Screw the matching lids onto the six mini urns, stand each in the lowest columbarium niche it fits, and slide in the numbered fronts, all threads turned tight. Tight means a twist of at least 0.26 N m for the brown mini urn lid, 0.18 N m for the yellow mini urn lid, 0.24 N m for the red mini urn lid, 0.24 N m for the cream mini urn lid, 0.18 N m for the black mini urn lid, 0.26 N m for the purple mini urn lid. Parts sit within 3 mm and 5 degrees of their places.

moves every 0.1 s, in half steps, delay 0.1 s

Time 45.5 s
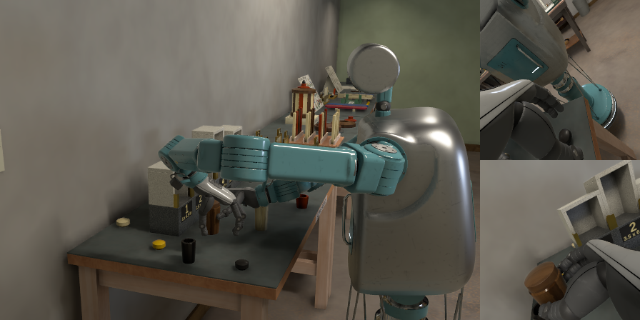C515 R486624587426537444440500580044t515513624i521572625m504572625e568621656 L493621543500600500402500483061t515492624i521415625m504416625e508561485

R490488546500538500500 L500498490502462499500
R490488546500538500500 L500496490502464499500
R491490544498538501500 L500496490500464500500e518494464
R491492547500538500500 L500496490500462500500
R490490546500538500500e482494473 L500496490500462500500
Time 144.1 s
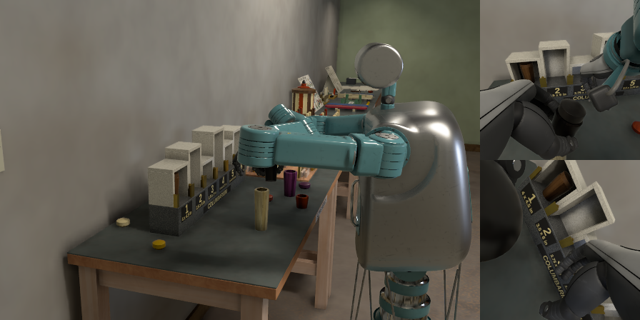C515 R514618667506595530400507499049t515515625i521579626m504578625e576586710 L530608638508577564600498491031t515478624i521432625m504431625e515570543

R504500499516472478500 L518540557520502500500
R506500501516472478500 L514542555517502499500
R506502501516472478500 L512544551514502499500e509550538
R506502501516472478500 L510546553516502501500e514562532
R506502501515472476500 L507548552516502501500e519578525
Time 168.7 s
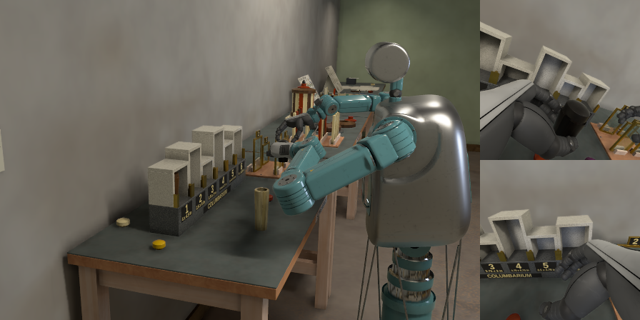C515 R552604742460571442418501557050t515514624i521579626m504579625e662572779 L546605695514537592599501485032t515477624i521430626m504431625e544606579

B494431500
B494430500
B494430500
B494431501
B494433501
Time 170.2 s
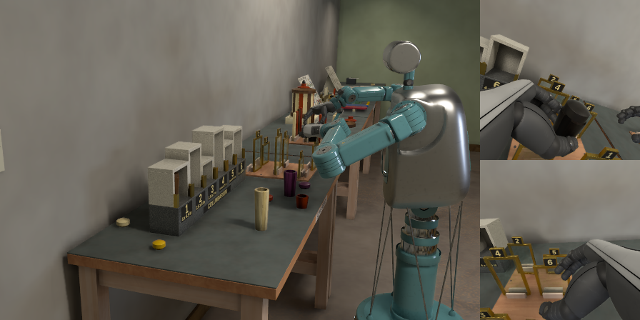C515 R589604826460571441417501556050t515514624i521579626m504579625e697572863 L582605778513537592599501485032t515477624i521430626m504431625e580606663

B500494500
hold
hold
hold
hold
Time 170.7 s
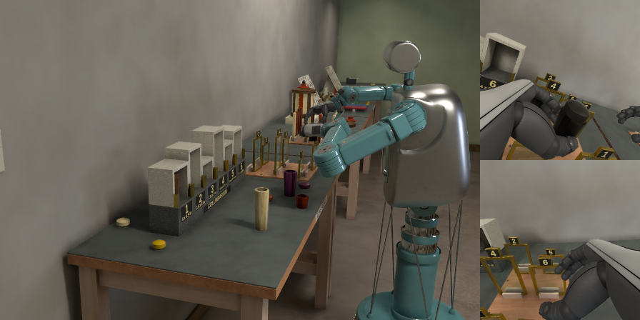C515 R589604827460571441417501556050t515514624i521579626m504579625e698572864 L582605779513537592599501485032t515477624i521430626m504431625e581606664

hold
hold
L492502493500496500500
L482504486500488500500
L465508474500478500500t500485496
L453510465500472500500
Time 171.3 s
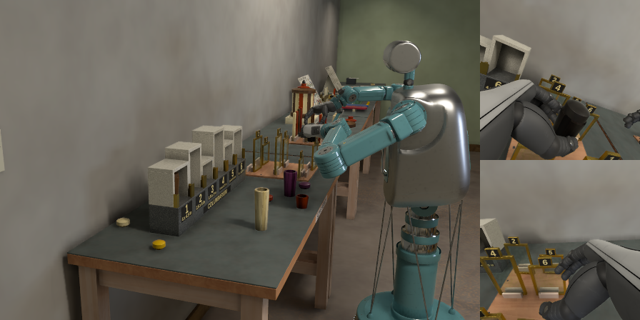C515 R589604827460571441417501556050t515514624i521579626m504579625e698572864 L578606777506537593600501494032t515478624i521430626m504431625e582608663

L443512458500466500500e508510484
L439514456500462500500e507508487
L438516455500462500500e508512491
L439514456500462500500e509512496
L437514457498462501500e507512500
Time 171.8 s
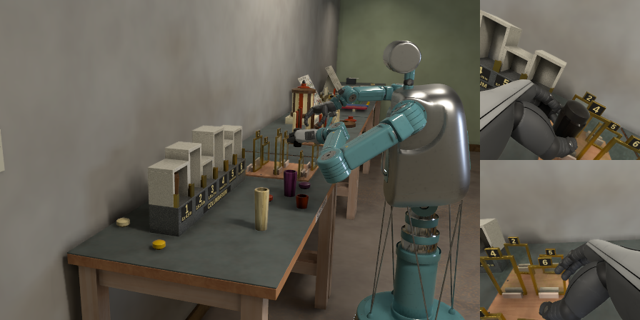C515 R589604827460571441417501556050t515514624i521579626m504579625e698572864 L561610765476537589597500526032t514478624i521430625m504431625e584611660

L437512457500462503500e505510504
L437516457500462500500t502484497i500510497e504510505
L437516457500462500500e503508508
L437514457500462500500e501506512
L436512459500460500500
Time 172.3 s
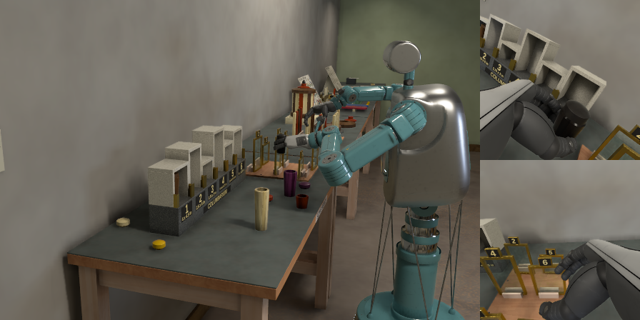C515 R589604827460571441417501556050t515514624i521579626m504579625e698572864 L543614752447537576582501557032t514478624i522430625m504431625e585613661

L436514459500460500500e511522521
L436514459498462501500e521534527
L437514457498462501500e520534530
L436514459500462500500t503484497e516528533
L434516460500462500500e512520539
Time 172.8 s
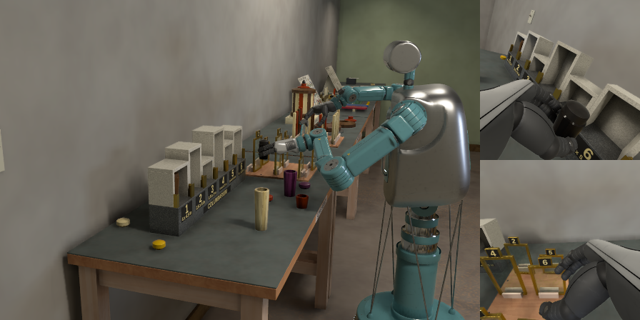C515 R589604827460571441417501556050t515514624i521579626m504579625e698572864 L525618740424538553557501582032t514478624i522430625m504431625e589620668

L435514461501462502500e510516543
L433514465501464502500e506510548
L431514472498470501500
L443510488498480501500
L461504502
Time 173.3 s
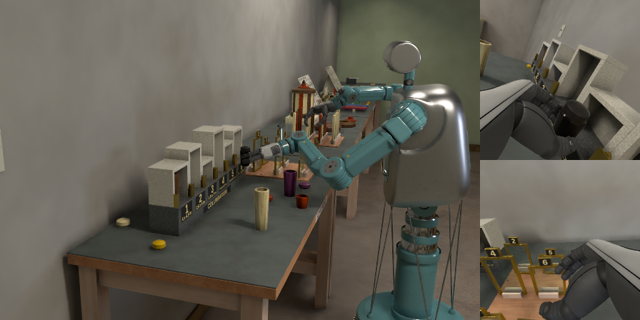C515 R589604827460571441417501556050t515514624i521579626m504579625e698572864 L509621731412537530533502594032t515478624i522430625m504431625e590622677

L481500505
hold
hold
hold
L494502505
L483504508
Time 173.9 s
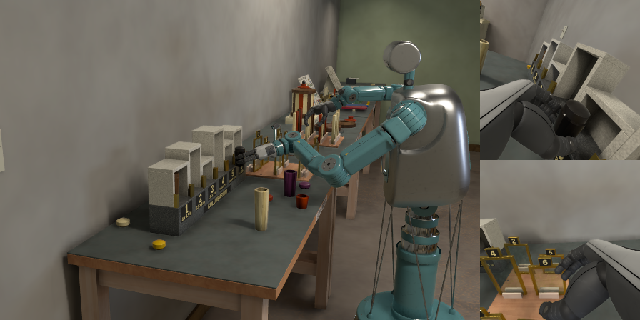C515 R589604827460571441417501556050t515514624i521579626m504579625e698572864 L505622732412537528531502595032t515478624i522430625m504431625e588620681

L474506512
L470506513
L470506510
L476506508
L484506505
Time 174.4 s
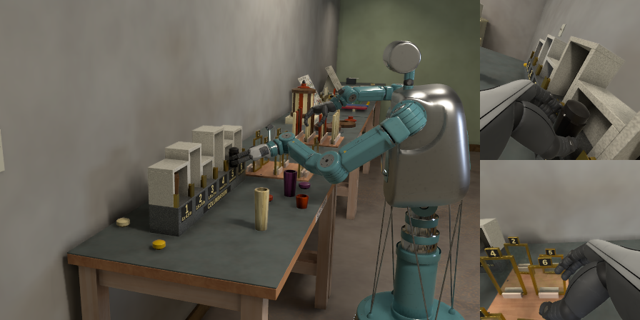C515 R589604827460571441417501556050t515514624i521579626m504579625e698572864 L498624734412537528531502595032t515478624i522430625m504431625e587617686

L492506503t503484496
hold
hold
Lt502488498i499507499m500504499
L502500499499498498500t500496500i500503500m500501500
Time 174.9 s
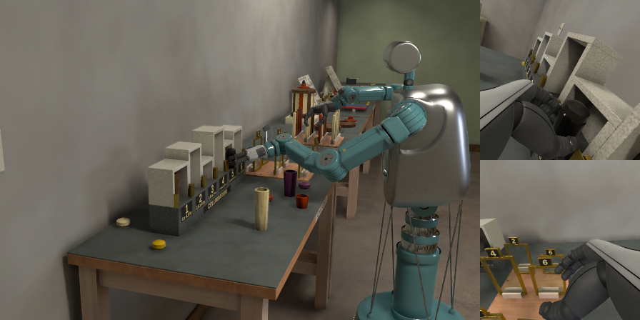C515 R589604827460571441417501556050t515514624i521579626m504579625e698572864 L497624735412537528531502595032t516478624i522430625m504431625e587617687

Lt500501500i500499500m500499500
L500502500t499501500m500499500
Lt500502500i500498500m500498500
L500500500t500502500i500498500m500497500
L506500498t500504500i500495500m500494500
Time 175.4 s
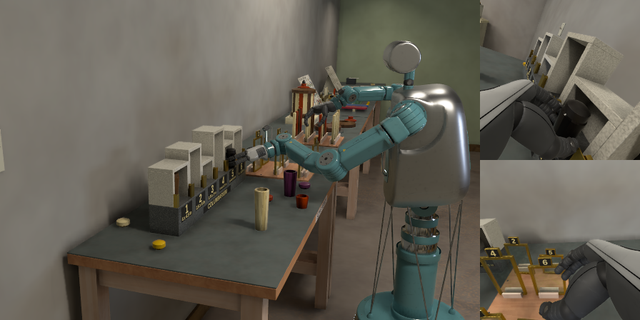C515 R589604827460571441417501556050t515514624i521579626m504579625e698572864 L497625735412538528530502595037t516480625i522428625m504429626e587617687

L514500495500502500500i500496500
L527500489t500502500
L536500488e507514472
L533500490i499500500e505510476
L522500493
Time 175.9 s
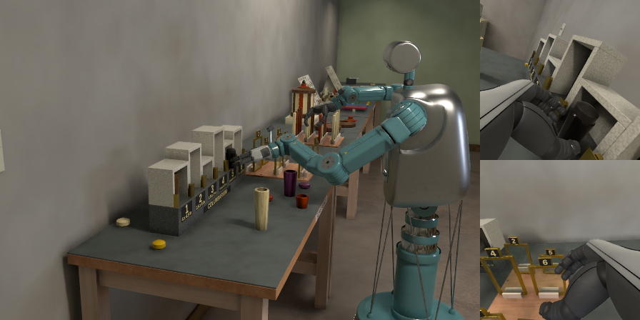C515 R589604827460571441417501556050t515514624i521579626m504579625e698572864 L502625733412538528531502595045t516483625i522424625m504423626e588619683

L512500496
hold
L500500500
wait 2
L498502501503500500500t499494500i500506500m500506500
L496506501t499488500i500511500m500512500
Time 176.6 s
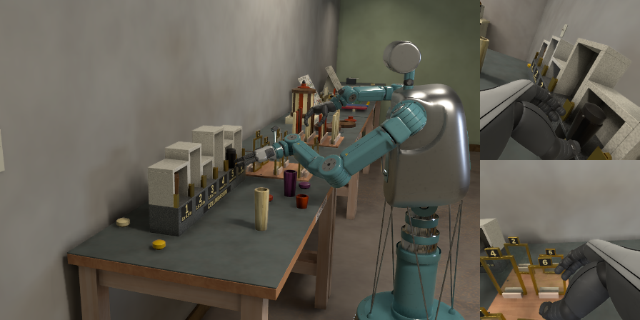C515 R589604827460571441417501556050t515514624i521579626m504579625e698572864 L505624732412538528531502595045t516483625i521424625m504423626e589621681

L493508500t500487500i500512500m500513500
L491510502502500499500t500488500i500510500m500508500
L491508502t500496499i500503499m500502499
L493506500i500502500m500503500
L493504500t500499500i500501500m500501500
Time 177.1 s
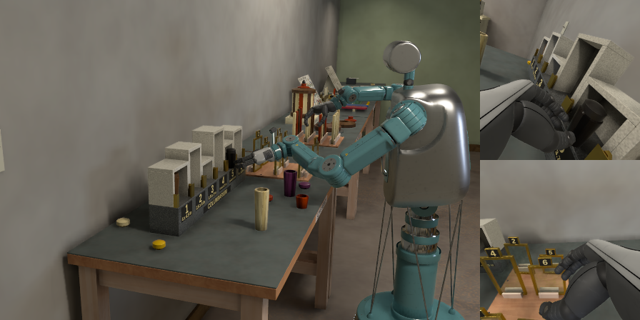C515 R589604827460571441417501556050t515514624i521579626m504579625e698572864 L503626732412537529531500595016t515469625i521438625m504436625e589621682

L491502502t501493498i500505499m500503499
L485500504t500500501i500502500m500502500
L478500504t500499500i500501500m500501500
L476500505t500496499i500502499m500502499
L476500505t501493498i500505499m500503499
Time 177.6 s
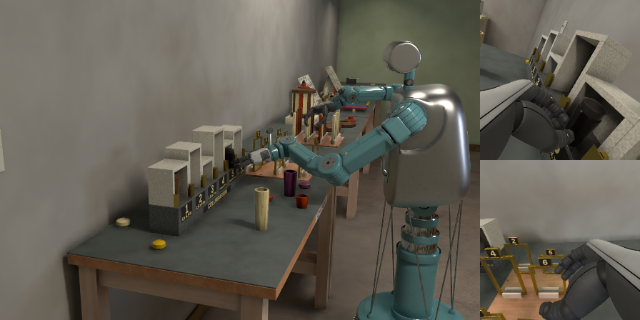C515 R589604827460571441417501556050t515514624i521579626m504579625e698572864 L499627733412537529531500595012t515467624i521440625m504439625e588619684

L482500503t500496499i500502500m500502500
L488500501t499504501i500497501m500499501
L493498500
hold
L500500500
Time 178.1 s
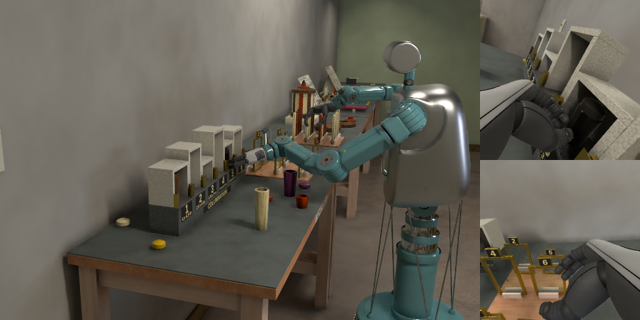C515 R589604827460571441417501556050t515514624i521579626m504579625e698572864 L495627734412537529531500595011t515466624i521440625m504440625e587617686

hold
hold
L498500501
L494500502
L489500506
L488500507
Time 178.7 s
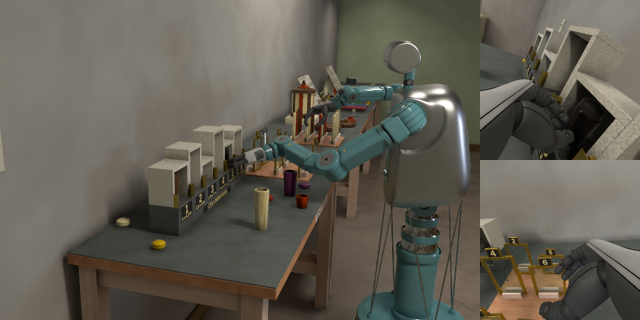C515 R589604827460571441417501556050t515514624i521579626m504579625e698572864 L494627734412537529531500595012t515467624i521439625m504440625e587617687

L489500506
L492500503
hold
Lm500498500
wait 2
L511498494t500506500i500494500m501490501
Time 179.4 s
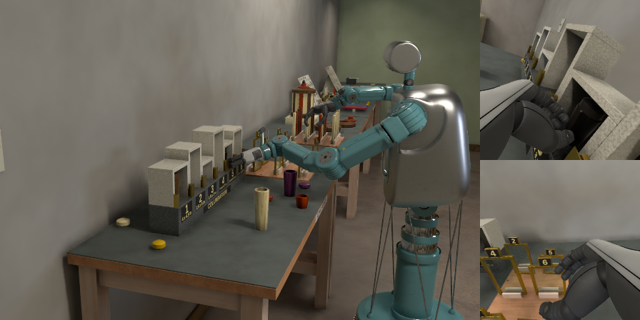C515 R589604827460571441417501556050t515514624i521579626m504579625e698572864 L493627735412538529531500595012t515467624i521439625m504441624e587616689

L526494488t500511500i500489500m501484500
L554492479t500516500i500484500m501482500e510522454
L576490474499502498500t500518500i500483500m501477499e513528442
L582496485495512494500t500517500i500484500m500482500e516528442
L575506496490520487500m499491500e515524448
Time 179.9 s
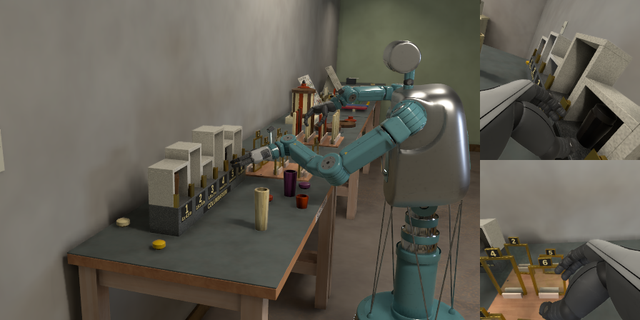C515 R589604827460571441417501556050t515514624i521579626m504579625e698572864 L506625731413538530533500595052t515485624i521421625m505417624e590622678

L566510505487524483500m499499501e512514456
L560512509485526481500
L556514510483528481500
L554514511481528482500
L551514511481528482500
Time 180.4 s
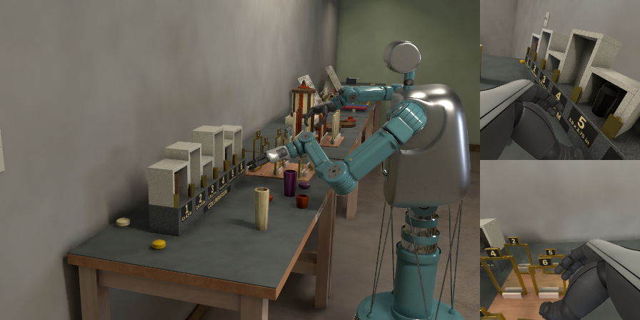C515 R589604827460571441417501556050t515514624i521579626m504579625e698572864 L523629734429556542554505584066t515494624i521413625m504412625e592624668

L549512511479528483500
L549512511479528483500e495490481
L549512511478526484500
L547510512478526484500
L545510513478526484500
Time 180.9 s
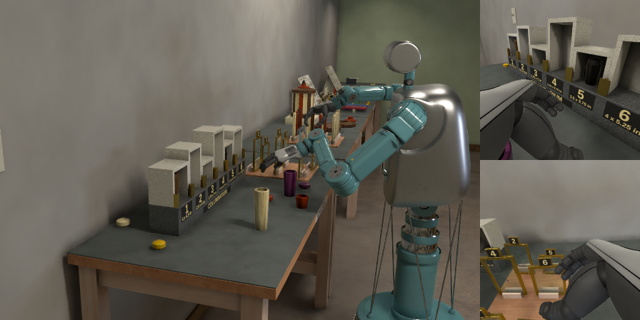C515 R589604827460571441417501556050t515514624i521579626m504579625e698572864 L537633737450574545574509567066t515494624i521413625m504412625e592623664

L544510512478526484500
L544512512476526485500
L544512512476526485500
L544510514475524487500
L543510513476524488500e487486513
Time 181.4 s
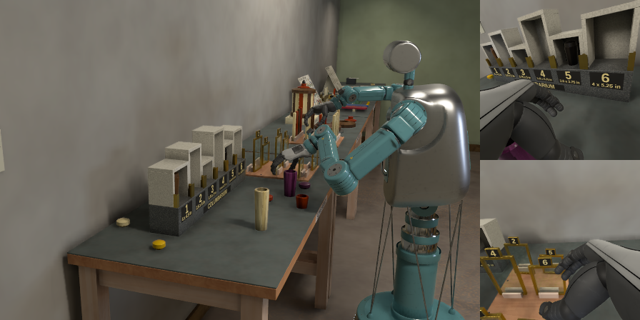C515 R589604827460571441417501556050t515514624i521579626m504579625e698572864 L549636740471588537589510545066t515494624i521413625m504412625e590621665

L543512513475524487500
L541510511475524487500
L541510514475524487500
L541510514475524487500
L541512514473524488500
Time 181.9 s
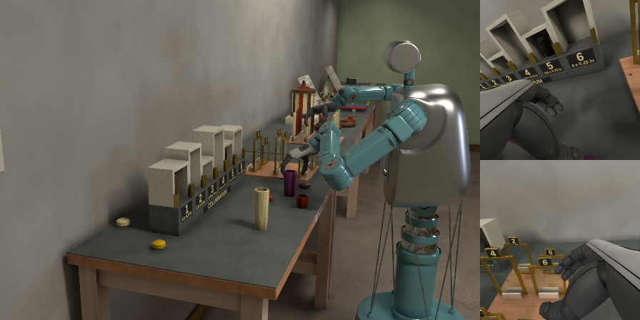C515 R589604827460571441417501556050t515514624i521579626m504579625e698572864 L561639743488597520597507523066t515494624i521413625m504412625e588619670

L539512515474522489500e477470525
L535510513477520490500e464450522
L525506506483514491500e472456516
L515504503490508493500e486474511
L507502502495504496500
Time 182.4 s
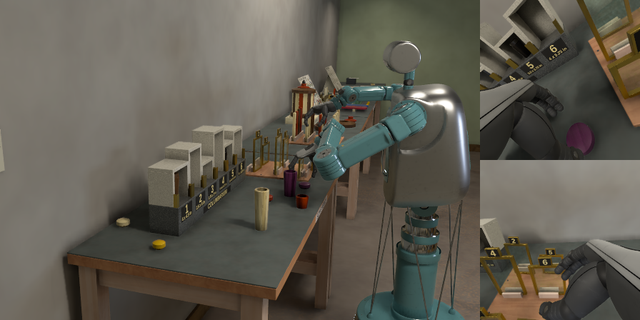C515 R589604827460571441417501556050t515514624i521579626m504579625e698572864 L570642745499600502600501505066t515494624i521413625m504412625e582610676

hold
hold
L500500500
hold
L500504500t501498500m500501500
L500514500t501494500i500503500m500502500
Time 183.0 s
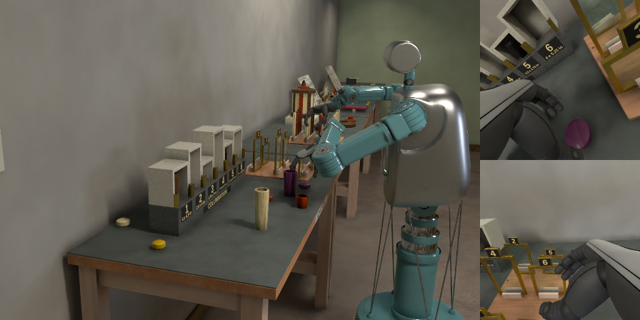C515 R589604827460571441417501556050t515514624i521579626m504579625e698572864 L571642745500600500600500504066t515494624i521413625m504413625e582610676

L502526499t500497500
L502536499t500497500
L500538500500502500500t500491500i500506500m500504500
L500532500t500499500i500501500m500501500
L500520500t500494500i500505500m500503500
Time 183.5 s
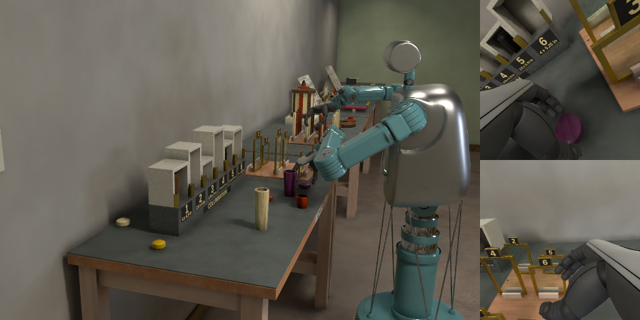C515 R589604827460571441417501556050t515514624i521579626m504579625e698572864 L571650745500600500600500503053t515486624i521419625m504416625e584613674

Lt500504500i500498500m500501500
hold
hold
Rt500494500i500506500m500506500 L500500500500498500500t500495500i500505500m500505500
R500500500500498500500t500489500i500511500m500511500 Lt500495500i500505500
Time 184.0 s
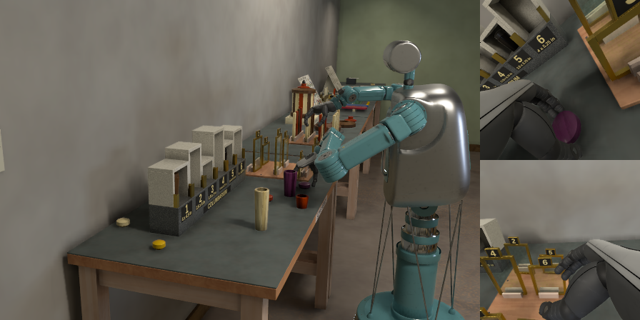C515 R589604827460571441417501556052t515513624i521580626m504580625e698572864 L571652745500600500600500503055t515488624i521418625m504418625e584614674

Lt500495500i500505500m500505500
Lt500496500i500505500m500505500
Lt500496500i500505500m500505500
R499500498 L500496500t500501500i501500500m500505500
R496502488 L500484500t500497500i500502500m500501500
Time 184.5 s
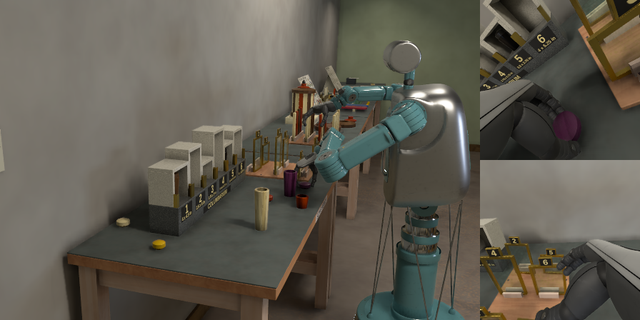C515 R589604827461571441417501556071t515504624i521590626m504590625e698572864 L571651745500600500600500504045t515485625i521424626m504425626e584614674

R491506472 L499468498t500490499i500505499m500502499
R483510445499500498500 L494442489500502500500t501483497i499510498m500503498e480468497
R474514424496500498500 L486418478t501483497m500504498e463436485
R471516409494498499500 L475408461t501483497i500511498m500506499e457408467
R470516402496498501500 L467408447i500512498e463394448
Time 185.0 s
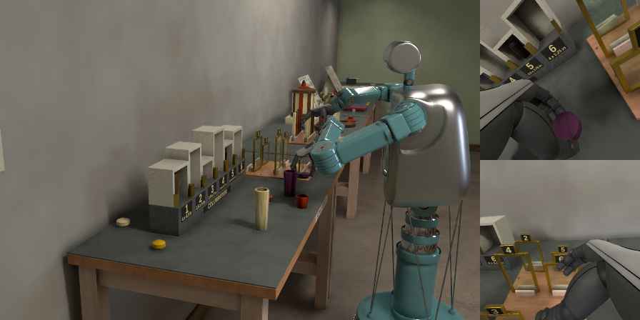C515 R584606812462570439417503555071t515504624i521590626m504590625e685571865 L568635741500600500600500503042t515482624i521424625m504425625e578602671

R471516399495500504500 L463414438e475390434
R469518398494504505500 L459422433e489392423
R468520399493504508500 L454434424e505404411
R469520400493504508500 L453446415e521434406
R472522401492506509500 L451464409e533466402
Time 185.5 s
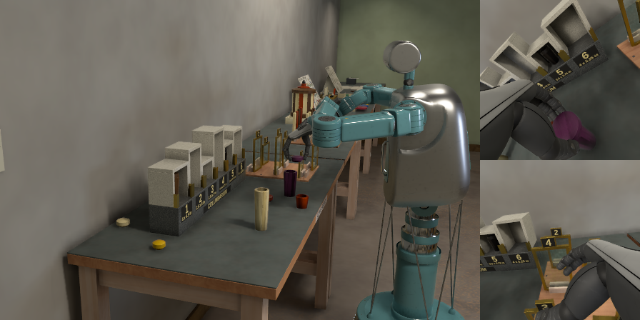C515 R576611785458565437418502557071t515504624i521590626m504590625e658574860 L558616722500600500600500503042t515482624i522424625m504426625e577577649

R472524401492508509500 L450478405e544484403
R472530401490508510500 L449492401
R473532402490506513500 L451502399
R474536404490506513500e432592421 L453512400
R474538404489508511500e450610412 L457516397
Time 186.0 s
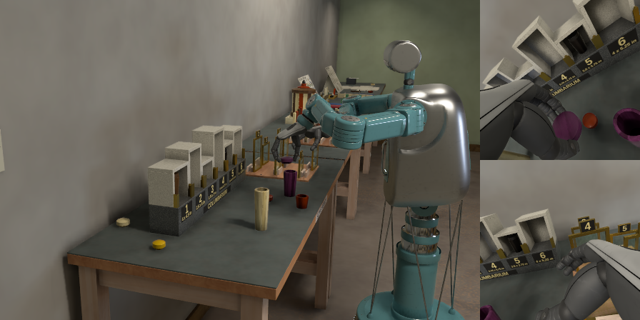C515 R569619758448555434421499562071t515504624i521590626m504590625e635591843 L545614696500600500600500503042t515482624i522424625m504426625e591575626

R475544405486508511500e470618405 L459518398
R478546409487508513500e487612404 L461518396
R480548415487508513500e503604405 L466512400
R483546422486508511500e515590408 L471506406
R488536441489506509500e521566429 L479502430
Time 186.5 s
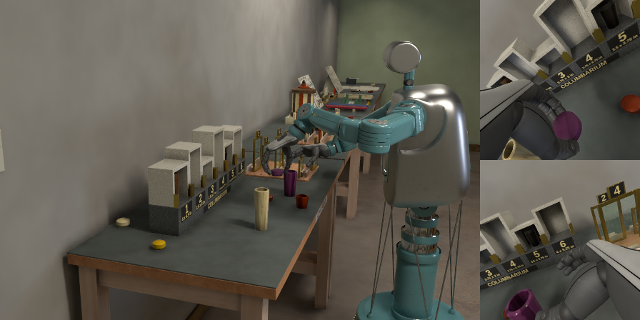C515 R563630735438541433426500567071t515504624i521590626m504590625e632619818 L536618669500600500600500503042t515482624i522424625m504426625e607574612

R492524463494502505500e514538456 L486502455
R496512485 L494500479
L498500494
R500500500
hold
hold
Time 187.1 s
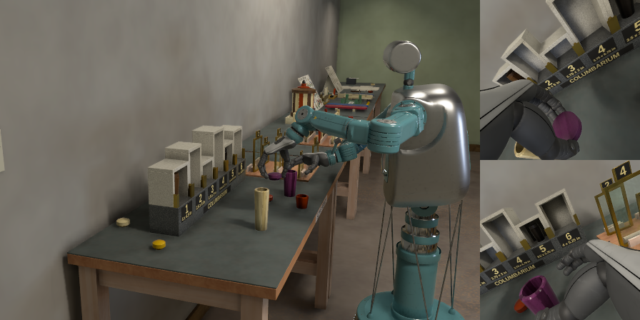C515 R562633730437538432427500568071t515504624i521590626m504590625e634624812 L534618663500600500600500503042t515482624i522424625m504426625e610574610

R491506492500502500500t500505500i500496500m500495500
R481512482
R474518472t500502500i500501500m500500501
R468520469t500506500i500498500m500499500
R471520472t500501500e487498467
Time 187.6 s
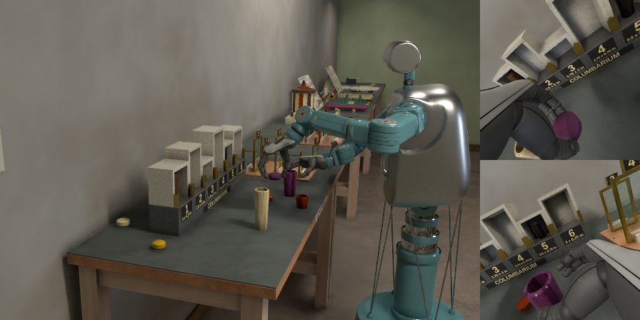C515 R557636725436538433427500569065t515508624i521588626m504587626e633625806 L534618663500600500600500503042t515482624i522424625m504426625e610574610

R479514479e489496476
R489508489e495498486 Lt502484497i499511498
Re499500496
hold
hold
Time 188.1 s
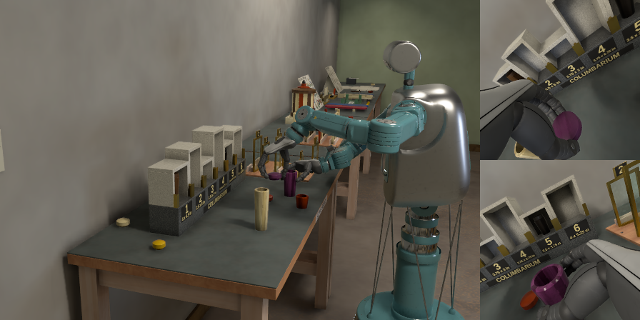C515 R554639722436538433427500569062t515509624i521585626m504586625e631624802 L534618663500600500600500503042t515482624i521424625m504426625e610574610

R500500500t500505500i500495500m500495500
R500500500500498500500e507508500
Rt500505500i500495500m500495500
Rt500504500i500495500m500495500
Rt500504500i500495500m500495500
Rt500504500i500495500m500495500 L501500502500498500500
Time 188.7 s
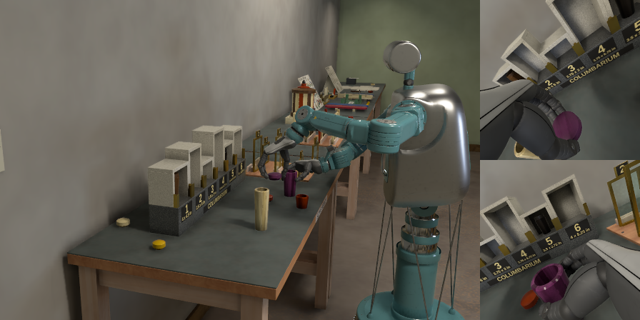C515 R554639722437538432427500568049t515515624i521578626m504579625e632625802 L534618663500600500600500503042t515482624i521424625m504426625e610574610

Rt500499500i500499500m500495500 L504500509500494500500
R500500500500502500500t500503500i500498500m500499500e510510493 L507500520500490500500
Rt501510499i500494499m500499499 L512500539500482500500
Rt501517498i499490498m500498499 L519498554500474500500
Rt501516498m500496499 L521498564500466500500
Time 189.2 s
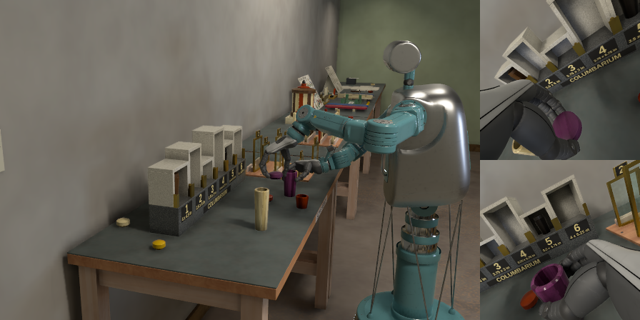C515 R554639721436538433427500569046t515515624i521576626m504576625e633627801 L535618667500600500599500511042t515482624i521424625m504426625e606574612

Rt501517497i499489498m500494499 L524498567500464500500
L525498569500464500500
Ri500489498 L524498570500464500500
L525500572499464498500
L525500572499462498500e440500583
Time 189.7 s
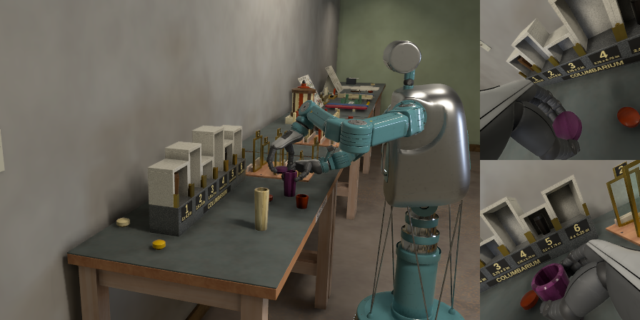C515 R554639721436538433427500569044t515516624i521576625m504576625e633627801 L542618687500600501590500544042t515482624i521424625m504426625e587578630

L524500570500462500500e447480586
L524498570500464500500e454456588
L525498569499464498500e462438592
L525498569500462500500e471438593
L524498567500462500500e479448594
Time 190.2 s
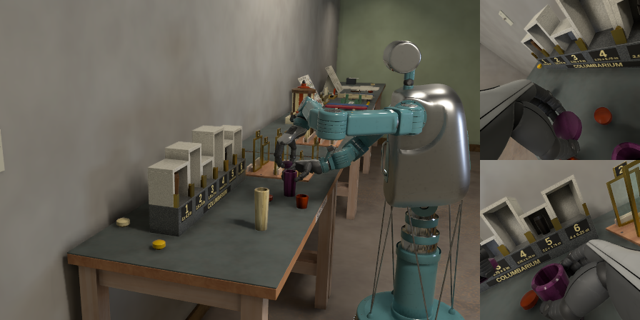C515 R554639722436538433427500569044t515516624i521576625m504576625e633627801 L548618705500600500570500572042t515482624i521424625m504426625e575567654

L523500566500464500500e487460591
L519504558500470500500e492476579
L518514547500476500500e496488561
L511522527502486499500e499490538
L503526510e502486519
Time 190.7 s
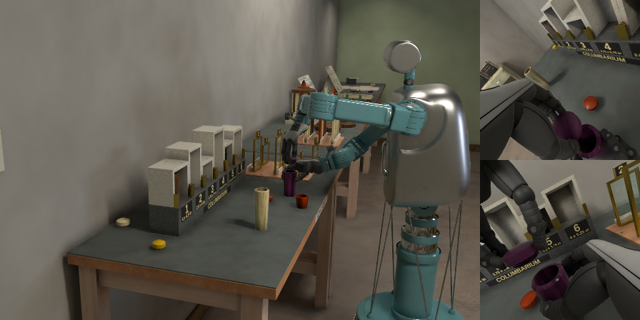C515 R554639722436538433427500569044t515516624i521576625m504576625e633627801 L554620720500600499548501588042t515482624i521424625m504426625e573561673

L500516503
L500506500500500500500
hold
hold
hold
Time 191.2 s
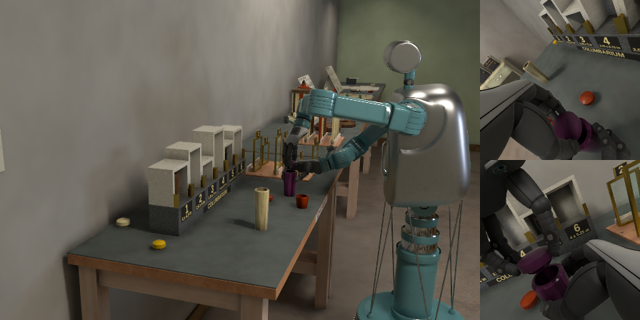C515 R554639722436538433427500569044t515516624i521576625m504576625e633627801 L554623721500600500547500588042t515482624i521424625m504426625e573560674

L502504499501500504500
L503510500503500508500e501492502
L503516500503500510500e502486503
R498502501 L503518500504500512500e502490506
L503518500e501496504
